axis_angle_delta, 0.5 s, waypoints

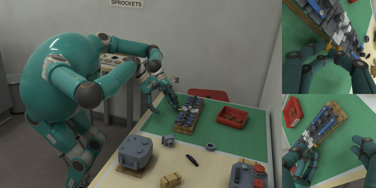R 558 -107 106, 62 13 -77, -52 -66 -53, 90, tips 0 -54 146, 12 53 147, -12 53 147. L 602 11 37, 62 -38 -69, 32 -68 66, 0, tips 0 6 144, 12 -14 146, -12 5 143. Base. Camera 740 -1138 675, -24 86 -45, 96 29 2

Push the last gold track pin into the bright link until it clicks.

right position: 0.1 0.0 0.0; gripper: 9.0; thumb: 0.0 0.0 0.0; index: 0.0 0.0 0.0; middle: 0.0 0.0 0.0
left position: 1.8 -0.2 0.0; rotation: -0.06 -0.94 -0.34 0.3; thumb: 0.0 -2.5 -1.6; index: 0.0 2.8 -1.5; middle: 0.0 1.5 -1.0
base: 0.0 0.0 0.0
